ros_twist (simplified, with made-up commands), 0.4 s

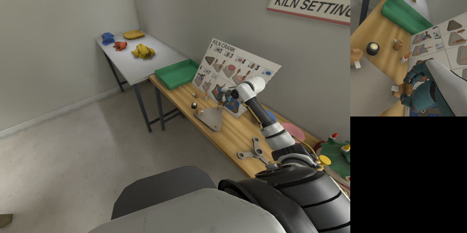R 478 -447 92, 0 0 -100, 100 6 0, 23, tips 15 28 124, 23 67 125, 6 64 125, -10 43 56, -22 42 51. Base. Camera 64 -26 615, 59 -16 -79, -27 -96 0

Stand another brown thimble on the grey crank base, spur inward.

twist: {linear: {x: 0.001, y: -0.002, z: -0.053}, angular: {x: 0.01, y: 0.02, z: 0.02}}
gripper: {position: 0.007}
thumb: {thumb_x: 0.000, thumb_y: 0.000, thumb_z: 0.000}
index: {index_x: 0.000, index_y: 0.000, index_z: 0.000}
middle: {middle_x: 0.000, middle_y: 0.000, middle_z: 0.000}
ring: {ring_x: 0.000, ring_y: 0.000, ring_z: 0.000}
little: {little_x: 0.000, little_y: 0.000, little_z: 0.000}
cmd_vel: {linear: {x: 0.000, y: 0.000}, angular: {z: 0.000}}
